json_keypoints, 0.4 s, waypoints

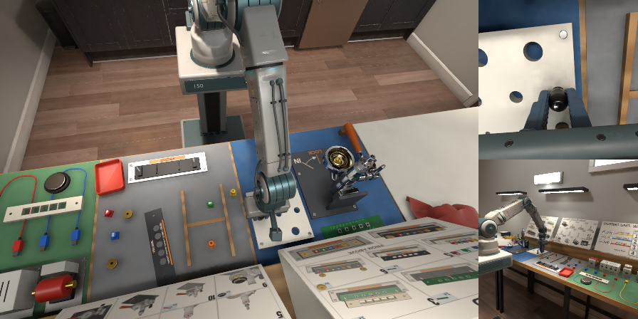R 649 66 34, 0 -1 -100, 2 -100 1, 24. Base. Camera 826 -71 707, -48 14 -87, 18 98 6
{"arm": {"points": [649.3, 66.8, 154.1, 649.0, 87.8, 34.0, 649.7, 44.2, 34.3]}, "base": [0.0, 0.0, 0.000]}

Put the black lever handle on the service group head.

{"arm": {"points": [632.8, 134.1, 282.6, 632.3, 151.3, 162.6, 633.2, 117.2, 162.6]}}
